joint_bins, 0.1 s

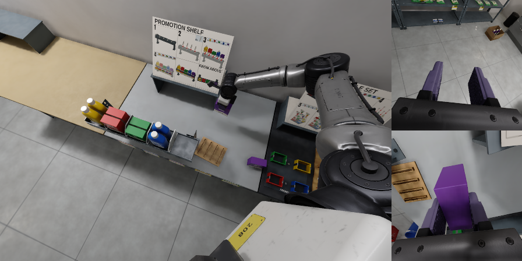R joints 53 62 -91 87 71 -56 9, 445 -439 1048, 1 0 -100, 38 -93 1, 38. L joints 52 118 -105 118 8 -68 -34, 130 758 1282, 6 88 -46, 99 1 13, 44. Torso joints 677. Base. Head -40 69. Camera 203 -36 1800, 28 -23 -93, -65 -76 0

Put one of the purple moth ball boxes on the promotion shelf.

133 125 130 135 126 119 134 0 128 128 128 128 128 128 128 120 128 128 128 128 128 128
